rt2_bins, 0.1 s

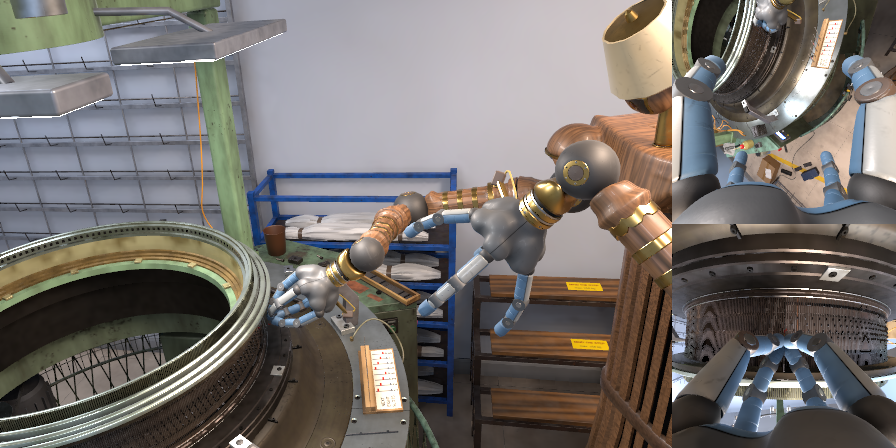R 917 -139 235, 82 -16 -56, 52 63 58, 5, tips 0 -12 178, 11 1 179, 0 13 179, -12 0 179. L 602 257 510, 48 -43 -76, -70 -71 -4, 195, tips 0 110 179, 110 0 179, 0 -110 179, -110 0 179. Camera 906 1032 996, -12 -90 -41, -98 17 -7

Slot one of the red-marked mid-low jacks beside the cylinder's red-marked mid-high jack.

0 129 128 129 123 125 128 255 128 128 128 128 128 128 128 128 128 128 128 128 128 128 128 128 128 128 0 128 128 128 128 128 128 128 128 128 128 128 128
